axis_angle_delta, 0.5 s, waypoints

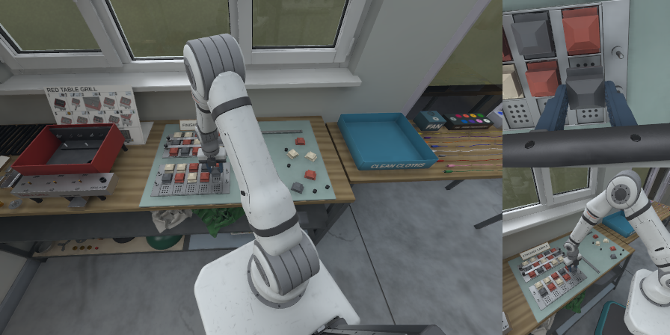R 552 7 74, 0 0 -100, -42 -91 0, 39. Base. Head -27 52. Camera -9 116 793, 55 -28 -79, -46 -89 0

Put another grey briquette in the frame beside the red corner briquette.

position: 0.0 -0.1 -2.6; gripper: 3.1
base: 0.0 0.0 0.0
